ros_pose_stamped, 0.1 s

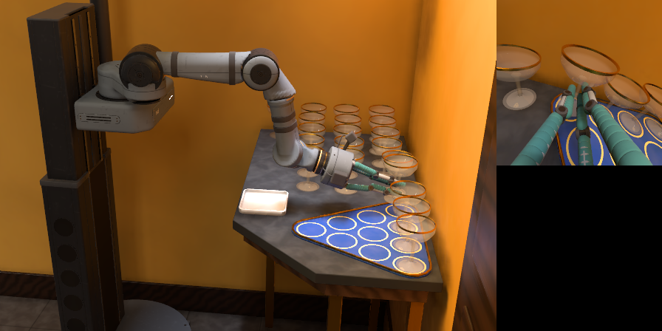R 810 -54 75, 96 4 -28, 26 -49 83, 15. Base. Camera 672 -1604 801, -15 90 -40, 99 17 1
pose: {position: {x: 0.8104, y: -0.0542, z: 0.0747}, orientation: {x: 0.685, y: 0.412, z: 0.526, w: 0.290}}
gripper: {position: 0.0152}
base: {forward: 0.0000, left: 0.0000, turn_left: 0.000}

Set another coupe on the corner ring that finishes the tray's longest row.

pose: {position: {x: 0.8146, y: -0.0535, z: 0.0717}, orientation: {x: 0.684, y: 0.412, z: 0.527, w: 0.290}}
gripper: {position: 0.0103}
